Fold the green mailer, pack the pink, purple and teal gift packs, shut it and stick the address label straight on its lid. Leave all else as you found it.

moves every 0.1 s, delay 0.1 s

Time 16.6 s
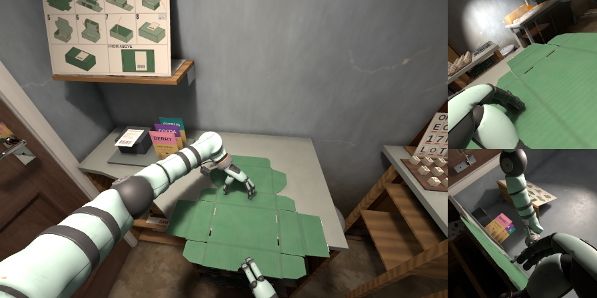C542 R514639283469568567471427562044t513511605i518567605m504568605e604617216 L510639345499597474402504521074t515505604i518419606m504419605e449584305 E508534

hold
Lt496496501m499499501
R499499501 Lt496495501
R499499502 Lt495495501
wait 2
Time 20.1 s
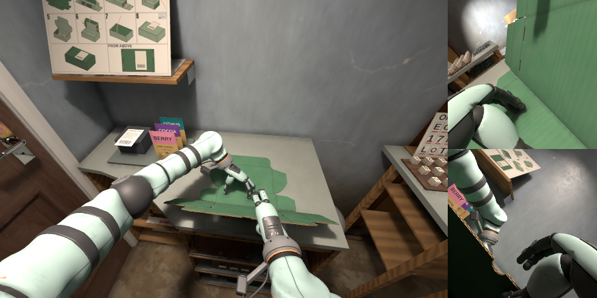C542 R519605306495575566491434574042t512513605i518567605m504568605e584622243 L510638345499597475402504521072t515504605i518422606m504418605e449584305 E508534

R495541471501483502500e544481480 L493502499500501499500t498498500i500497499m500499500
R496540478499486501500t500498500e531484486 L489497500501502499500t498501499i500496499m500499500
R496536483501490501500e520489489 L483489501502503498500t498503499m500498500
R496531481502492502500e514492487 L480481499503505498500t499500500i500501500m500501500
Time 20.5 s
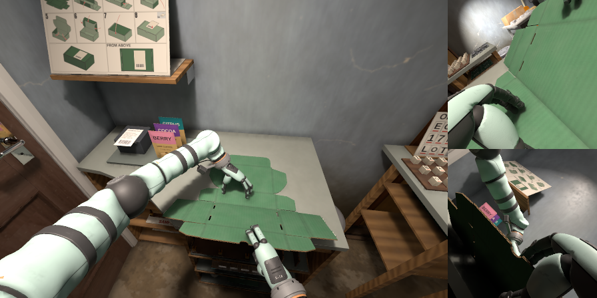C542 R516622294478572565477431569043t513512605i518567605m504568605e602615232 L507637344498597476403504524072t514503605i518418605m504417605e446584304 E508534

R497527473502492501500e511494484 L477480496504506498500t500491501i500507501m500504500
R505516474500494500500t500505500i500496501m500495500e514490487 L472484491504508498500t500497500i500503500m500502500
R518501485495497498500e522482495 L463489484505509498500t500496500i500503500m500502500
R529489501491498497500i500495500m500495500e530470505 L456493478506510498500t500485500i500510500m500506500
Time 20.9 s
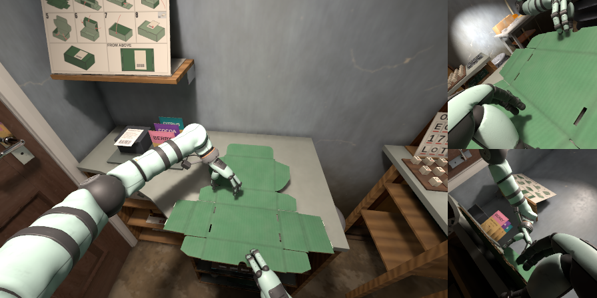C542 R518632285472572564471430565040t513513605i518565605m504566605e609612226 L496630342499598483406505535066t513499605i518422605m504419605e434583304 E508534

R537483516489498499500t500505500i500494500m500495500e536456513 L451496475506512498500t499501500i500499500m500502500
R537483525485498499500t500505500i500494500m500495500e533452518 L455499477505512499500i500497500
R531487529479498496500t500505500i500495500m500495500e520465515 L463504480504509499500
R525490529474498494500t500505500i500494500m500495500e513465526 L469507482504508499500
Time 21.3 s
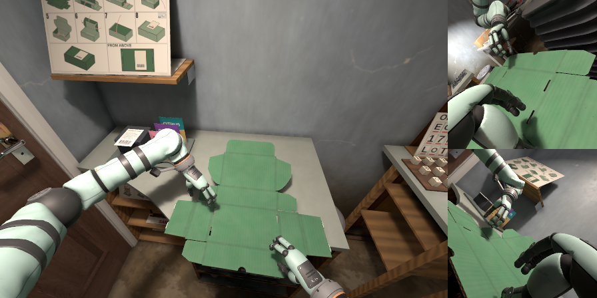C542 R534626292472584546467446578028t513518605i518559606m504559605e623595231 L477629333500600493414503550063t512497605i518422606m504422605e412584297 E508534

R525491532472501492500t500506500i500494500m500495500 L473511485504508499500
R530491539473506489500t500506500i500494500m500495500 L478520488503507499500
R533492543474508493500t500506500i500494500m500495500 L486523491502505499500
R531495545477508503500t500506500i500494500m500495500 L494518495
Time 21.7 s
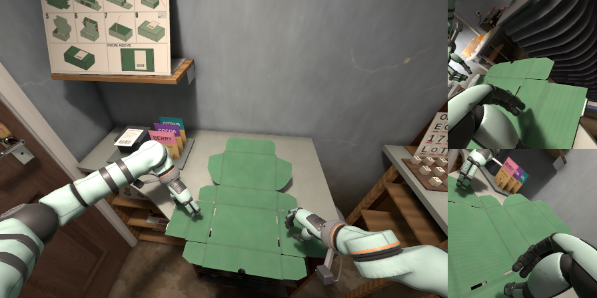C542 R547623307485598510466486593015t513525605i518552606m504553605e627576246 L466636327501600498419502559066t512500605i518421605m504422605e402587289 E508534

R529499547482509513500t500506500m500495500 L499512498
R527503550486511520500t500506498i500496498m500498499 L499512499
R525506552488513524500t501513495i499492496m500496498 L498513500t501499500
R524508553489513524500t500501500i500501500m500499500 L498513500t501498500
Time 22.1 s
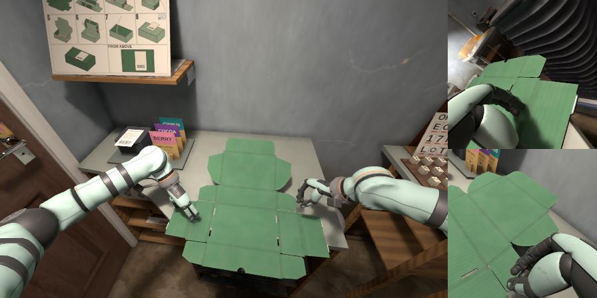C542 R558623329463592487480505598002t513532604i518545605m504549605e625566256 L465639328501600500420501560067t512502604i518422605m504422604e402590289 E508534

R522510553491514524500m500499501 Lm500498501
R519512551492514525500 Lt501497500
R512515546494514526500
R503520540497515526500 Lt501497501
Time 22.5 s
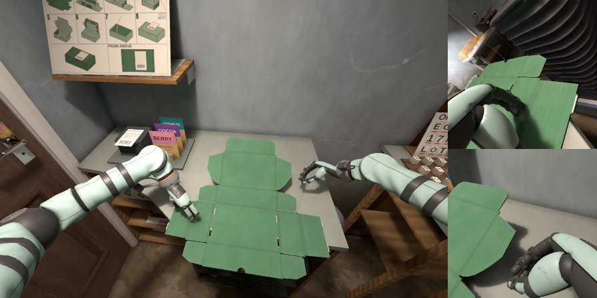C542 R567626352429569487496515599002t513532605i518547605m504547605e617576264 L466639327501600500420501560067t512502604i518421605m504422604e402590289 E508534

R498521532499514522500 L498513499499500500500t501496501m499498502
R496517523500511516500
R496512512500507510500
R496507504 Lm499497502
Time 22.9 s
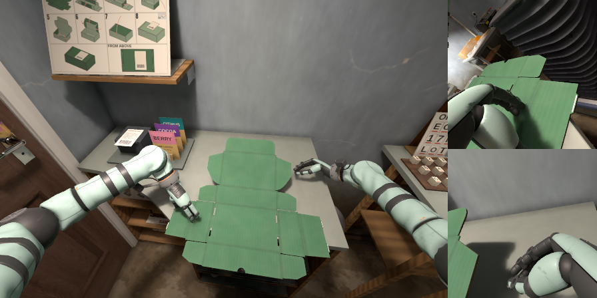C542 R567632365411545500509517598003t513532605i518547605m504547605e602590272 L466639327501600500420501561067t513501604i518421605m504422605e402589289 E508534

Lt501495501
hold
hold
Lt501494501
Lm499496502
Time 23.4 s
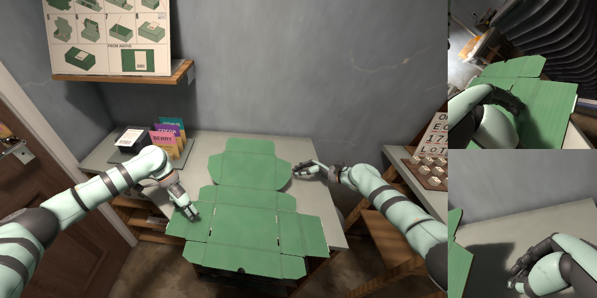C542 R567634366410543502510517598003t513532605i518547605m504547605e600591273 L466639327501600500420501561067t513501604i518421605m504422605e402590289 E508534

R498500501
Lt501494501
hold
Lt501493501m498496502
hold
R497499500
R491499501
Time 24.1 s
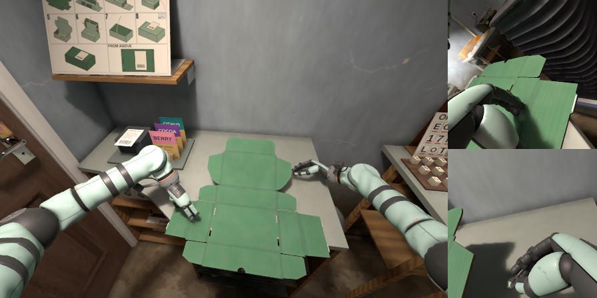C542 R566634366410543502510517598003t513532605i518547605m504547605e599591273 L466639327501600500420501561067t513501604i518421605m504422605e402590289 E508534

R483498502 Lm499495503
R472495503500499501500 Lt501493501
R466491502500497501500
R470481498501493501500 Lt501493501m498495502
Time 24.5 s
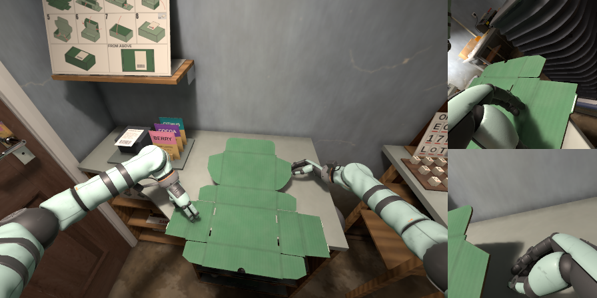C542 R559633366410543501509517598003t513532605i518547605m504547605e599592273 L466639328502600500420502561067t513501605i518421605m504422605e402590289 E508534

R479471492501489503500
R485467486501486503500 Lt501493500
R487465481502485503500e512488499 L499514499
R487467476503485503500t500499500e515489494 Lm498495501
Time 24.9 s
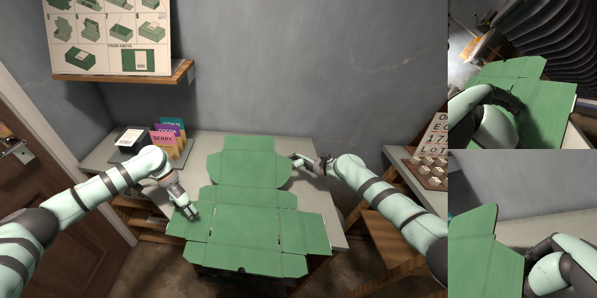C542 R549622362409540488494516599003t513532605i518547605m504547605e600589274 L466639327502600500420502561066t512500605i518421605m503421606e402590289 E508534

R487471471504486502500
R487477466506487500500
R486482463507487499500t500497499i500502500m500503500
R485488462506488497500t500490499i500508500m500508500
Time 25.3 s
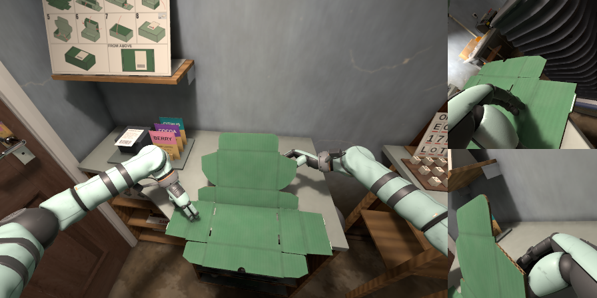C542 R543610349413540472473509596003t513531605i518547605m504547605e608586269 L465639328502600500421502561066t512500604i518421605m503421605e402590289 E508534

R485495462504490494500t500495500i500502500m500502500 Lt502493501
R484506464498493489500t500490500i500506500m500506500
R484515467493497483500t501486500i500509500m500509500
R486521474488501479500t501484500m500509500 Lt502493502m499496501
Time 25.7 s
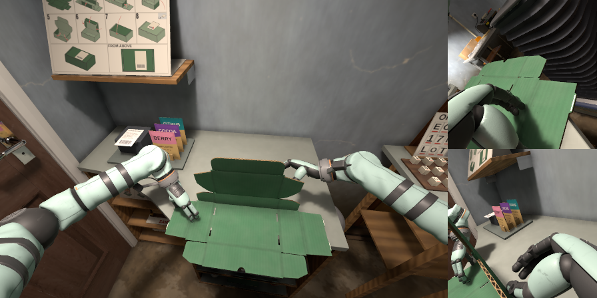C542 R537608332422550462461508592013t512527604i518552605m504552605e615583263 L465639328502600500421502561066t512500604i518421605m503421605e402590289 E508534

R487525481484504477500t501487500
R488526488482505476500t500491500i500502500
R489524493482504476500t499496500
R491519497484503478500t499499500 Lt501495500i500502500m500500501
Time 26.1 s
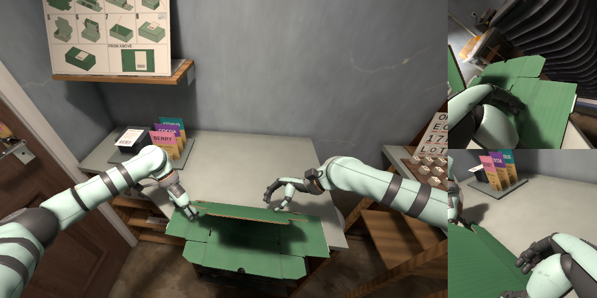C542 R532619322440564452472540588036t514512604i518561605m504561605e615571270 L465639328501600500420501561066t512500605i518421605m503421605e402590290 E508534

R492514499487501481500t499502501 Lt501491500i500506500m500503500
R494510500492500488500t499504501 Lt501485500i500510500m500506500
R497510500497500495500i500498499m500499500
R499511500t501518498i499489498m500497500 Lt500487501i500506501m500504501
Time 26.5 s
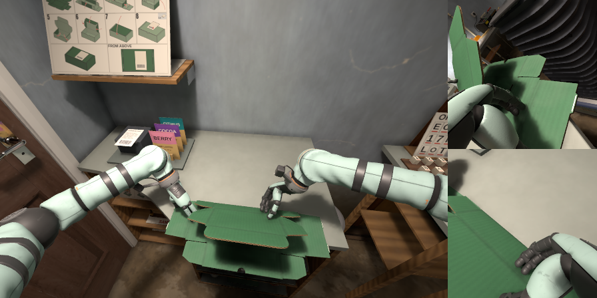C542 R530626321456568441488561578035t513511604i518561605m504558604e606565280 L466639327501600500420501561066t513501604i518423605m504422604e402590289 E508534

R499512500t502529492i499482495m500495499 Lt500490501i500504501m500502501
R499511500t502528491 Lt500493501i500502501
R500510499t501513496i500496499m499503503 Lt501494500i500501500m500501500
R500509499t499484505i501514504m499513506 Lt501496500
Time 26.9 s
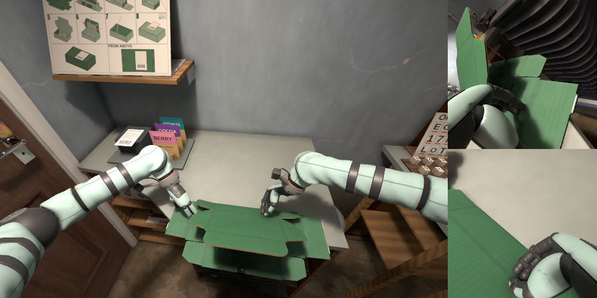C542 R529630321457568441489561578000t514536599i517545601m504548599e604567281 L466639327501600500420501560066t512501604i518423606m504421605e402590289 E508534

R501508498t499481506i501515504m499518508 Li500501500
R500509498t498481505i501516504m499522509 Lt501497501i500500501
R499509498t498485503i500513502m499522507 Li499500500m499501501
R499508498t497487501i500510501m499522506 Lt502498501
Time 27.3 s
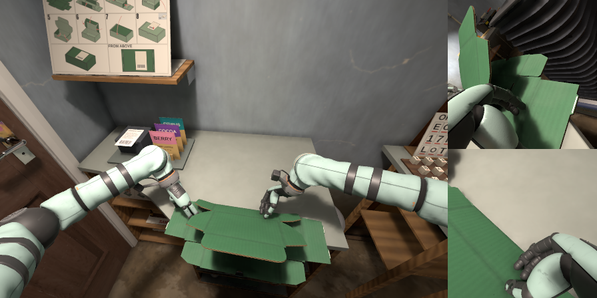C542 R530632322457568441489561578016t515525603i518557605m504550601e604568281 L466639328501600500421501561066t511501604i519423605m504421604e402590290 E508534

R499508497t497489501m499523506
Rt497492500m499524506 Li499499500
R498508496499500500500m498525506
Rm498526506
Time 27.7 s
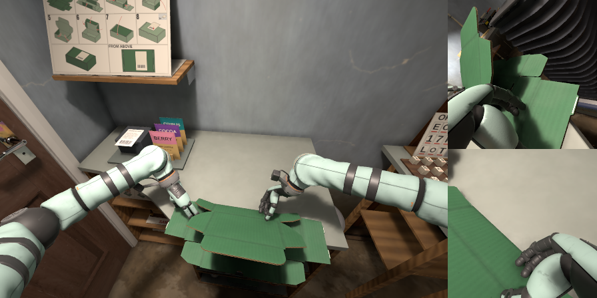C542 R530632323457569441489561579031t513514605i518563606m504553601e603569281 L466639328501600500421501561066t511501604i519423605m504422605e403590290 E508534

Rt500502500i500503500m498527506 Lm500499501
R499508497t501505500i500502500m498529506 Lt502498500
Rt501506500m498530506
Rt501504500i500501500m498532506
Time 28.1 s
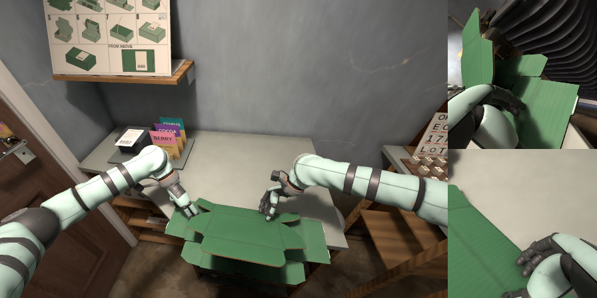C542 R530632323458569441490561579032t512514605i518564605m504554602e603568282 L466639328501600500421501561066t511501604i519423605m504422605e403590290 E508534

Ri499500500
Ri500499500m498533506
hold
Ri500498500m498534505
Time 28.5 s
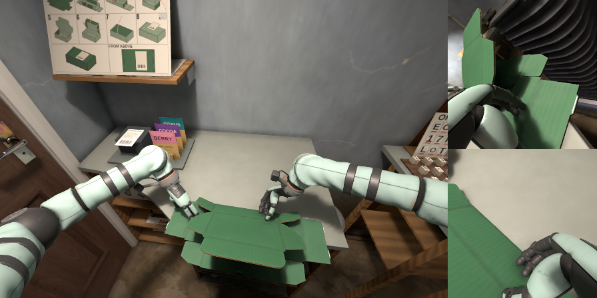C542 R530632323458569441490561579029t512517605i518564605m504555602e604568282 L466639328501600500421501561066t511501604i519423605m504422605e403590290 E508534

Ri500498500m498535505
Ri500498500
Rm498535504
Rm498535504
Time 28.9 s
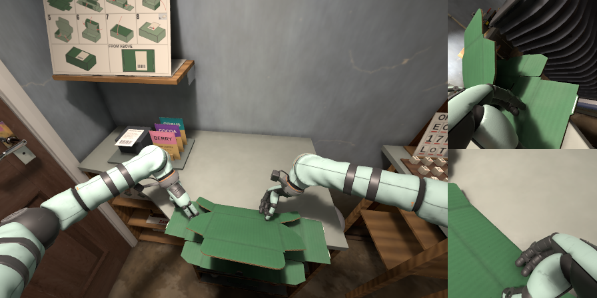C542 R530632323458569441490561579028t512518605i518562605m504556602e604568282 L466639328501600500421501561066t511501604i519423605m504422605e403590290 E508534

Rm498535504
hold
hold
hold
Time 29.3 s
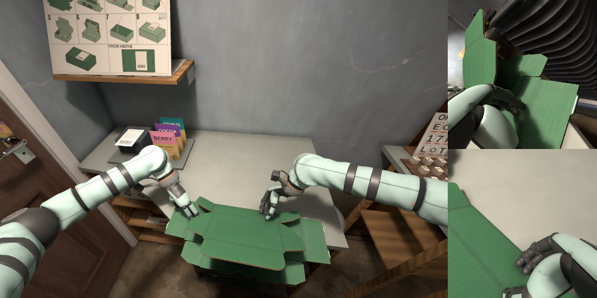C542 R530632323458569441490561579029t512518605i518561605m504558602e604568282 L466639328501600500421501561066t511501604i519423605m504422605e403590290 E508534

hold
hold
hold
hold
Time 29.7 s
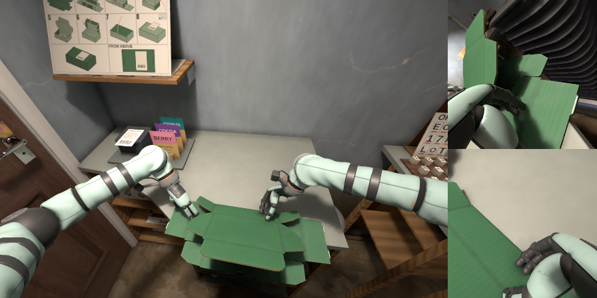C542 R530632323458569441490561579029t512518605i518561605m504558603e604568282 L466639328501600500421501561066t511501604i519423605m504422605e403590290 E508534

Rm498532504
hold
hold
hold
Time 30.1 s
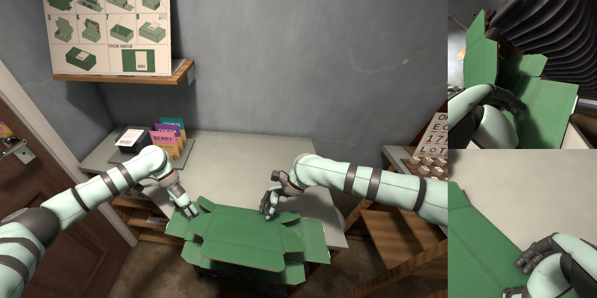C542 R530632323458569441490561579029t512518605i518561605m504559603e604568282 L466639328501600500421501561066t511501604i519423605m504422605e403590290 E508534

hold
Rm498531504
hold
hold
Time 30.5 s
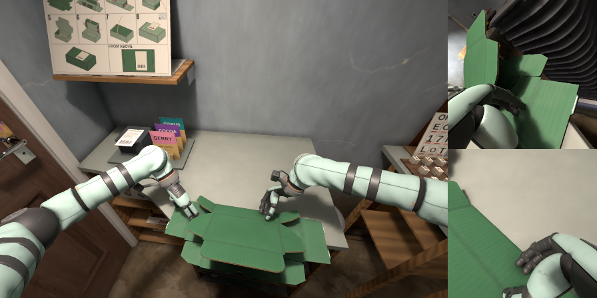C542 R530632322458569441490561579029t512518605i518561605m504559603e604568282 L466639328501600500421501561066t511501604i519423605m504422605e403590290 E508534

hold
hold
Rm498530505
hold
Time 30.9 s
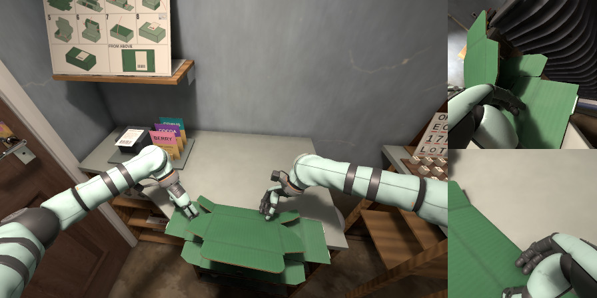C542 R530632322458569441490561579029t512518605i518561605m504559603e604568282 L466639328501600500421501561066t511501604i519423605m504422605e403590290 E508534

hold
hold
Rm498530504
hold
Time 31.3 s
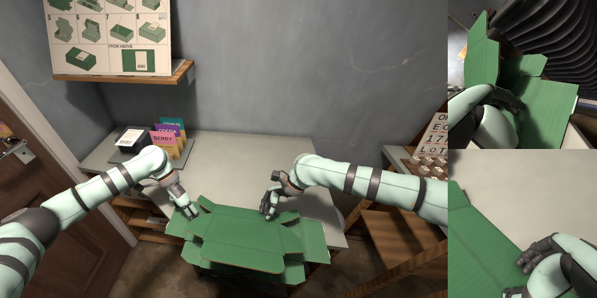C542 R530632323458569441490561579029t512518605i518561605m504558603e604568282 L466639328501600500421501561066t511501604i519423605m504422605e403590290 E508534

hold
hold
hold
hold
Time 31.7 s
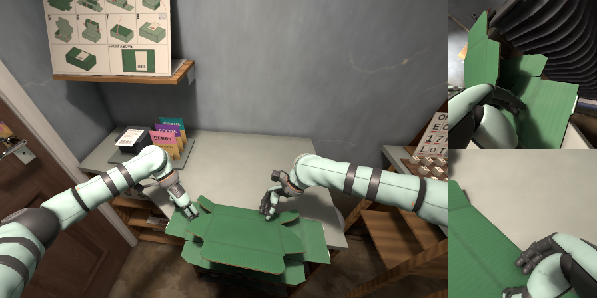C542 R530632322458569441490561579029t512518605i518561605m504559603e604568282 L466639328501600500421501561066t511501604i519423605m504422605e403590290 E508534

hold
hold
hold
Rm498529504
